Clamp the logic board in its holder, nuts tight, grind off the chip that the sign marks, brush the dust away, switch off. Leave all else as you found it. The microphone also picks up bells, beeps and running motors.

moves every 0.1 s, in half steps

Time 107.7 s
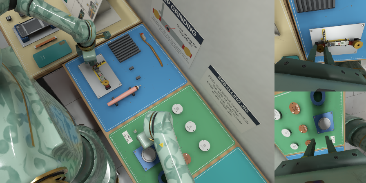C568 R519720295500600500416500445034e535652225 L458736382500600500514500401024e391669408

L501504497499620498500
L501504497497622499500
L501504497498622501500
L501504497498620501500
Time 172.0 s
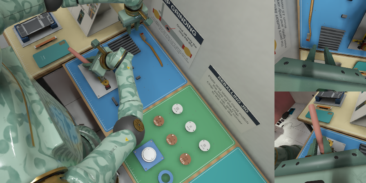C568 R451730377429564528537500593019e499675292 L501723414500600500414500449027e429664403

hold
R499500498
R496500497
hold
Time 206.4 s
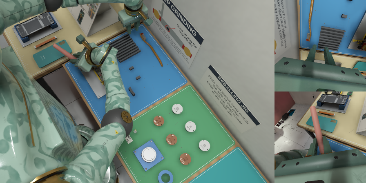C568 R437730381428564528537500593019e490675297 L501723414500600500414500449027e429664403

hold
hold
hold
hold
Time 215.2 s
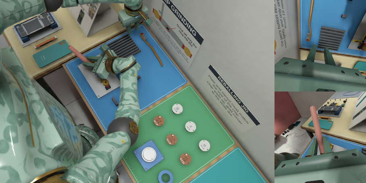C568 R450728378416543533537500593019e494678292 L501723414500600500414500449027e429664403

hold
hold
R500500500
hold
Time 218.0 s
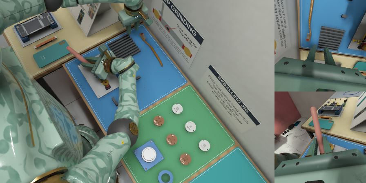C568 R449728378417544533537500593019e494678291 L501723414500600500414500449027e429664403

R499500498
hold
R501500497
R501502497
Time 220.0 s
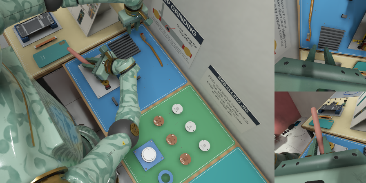C568 R450729377417544533537500593019e495679291 L501723414500600500414500449027e429664403

hold
R500500500
hold
R499500503
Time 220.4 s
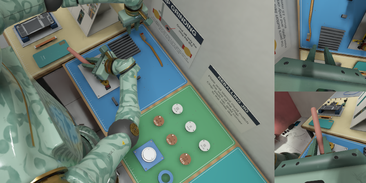C568 R450729377417544533537500593019e495679291 L501723414500600500414500449027e429664403

hold
hold
R498500501
hold
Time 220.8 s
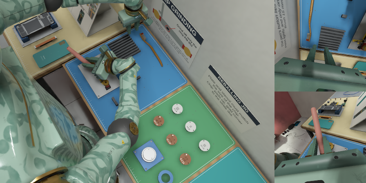C568 R450729377417544533537500593019e494678291 L501723414500600500414500449027e429664403

R498498501
R497492499
R497488499
R497490499
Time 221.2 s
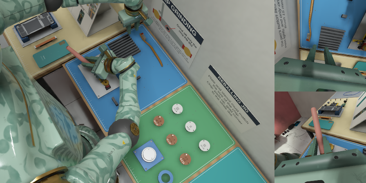C568 R449727377417544533537500593019e495678291 L501723414500600500414500449027e429664403

hold
hold
hold
hold
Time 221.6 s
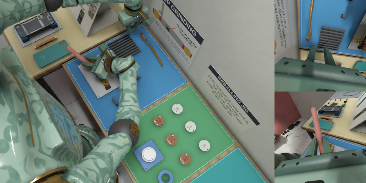C568 R449727378416544533537500593019e495678291 L501723414500600500414500449027e429664403

hold
R482502505497500490500
R465506510492500482500
R450508514491500475500
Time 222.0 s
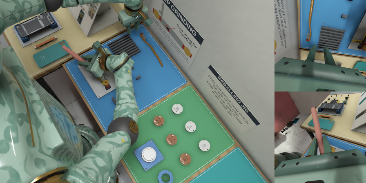C568 R445728379420552532537500593019e494678292 L501723414500600500414500449027e429664403

R450508514491500475500
R461506512493500479500
R473504508494500485500
R486500503497500490500
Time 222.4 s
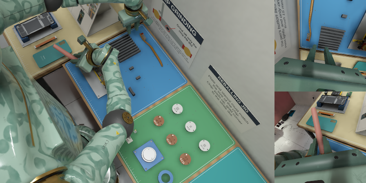C568 R437730381428564529537500593019e491675297 L501723414500600500414500449027e429664403

R496500500
R500498500500500500500
hold
hold
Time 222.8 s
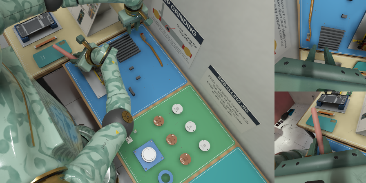C568 R437730381429564529537500593019e491674297 L501723414500600500414500449027e429664403

hold
hold
R499500498
hold
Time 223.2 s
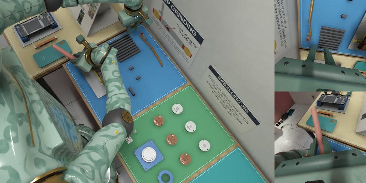C568 R437730381429564529537500593019e491674297 L501723414500600500414500449027e429664403

hold
hold
hold
hold
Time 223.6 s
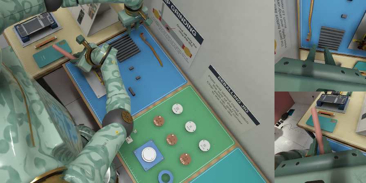C568 R437730381429564529537500593019e491674297 L501723414500600500414500449027e429664403

hold
hold
hold
hold
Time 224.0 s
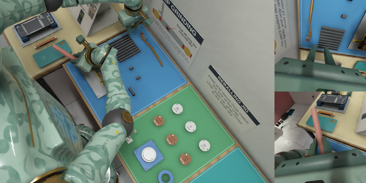C568 R437730381429564529537500593019e491674297 L501723414500600500414500449027e429664403

hold
hold
hold
hold
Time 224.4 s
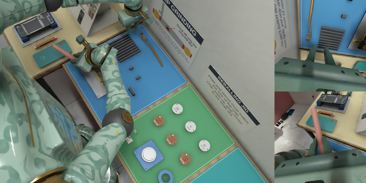C568 R437730381429564529537500593019e491674297 L501723414500600500414500449027e429664403

hold
hold
hold
hold
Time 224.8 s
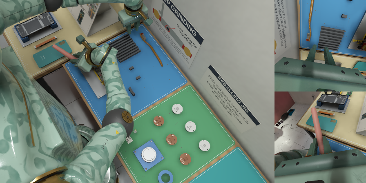C568 R437730381429564529537500593019e491674297 L501723414500600500414500449027e429664403

hold
hold
hold
hold
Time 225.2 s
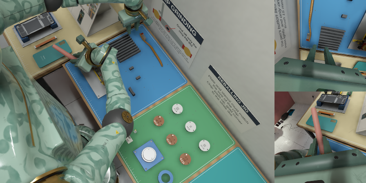C568 R437730381429564529537500593019e491674297 L501723414500600500414500449027e429664403

hold
hold
hold
hold
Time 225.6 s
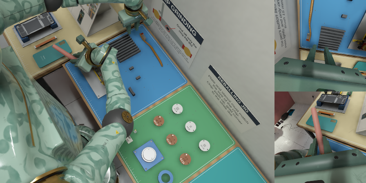C568 R437730381429564529537500593019e491674297 L501723414500600500414500449027e429664403

hold
hold
hold
hold
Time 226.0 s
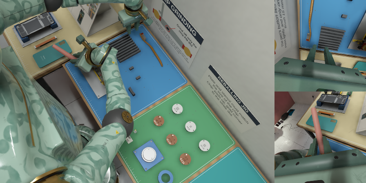C568 R437730381429564529537500593019e491674297 L501723414500600500414500449027e429664403

hold
hold
hold
hold
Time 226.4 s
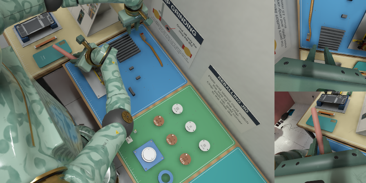C568 R437730381429564529537500593019e491674297 L501723414500600500414500449027e429664403

hold
hold
hold
hold
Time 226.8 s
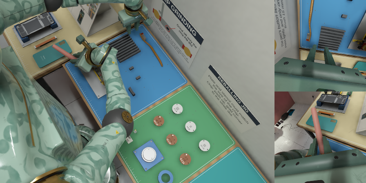C568 R437730381429564529537500593019e491674297 L501723414500600500414500449027e429664403

hold
hold
hold
hold
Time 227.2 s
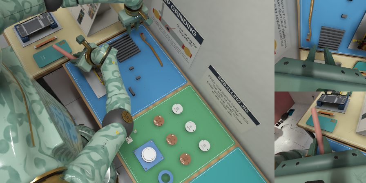C568 R437730381429564529537500593019e491674297 L501723414500600500414500449027e429664403

hold
hold
hold
hold
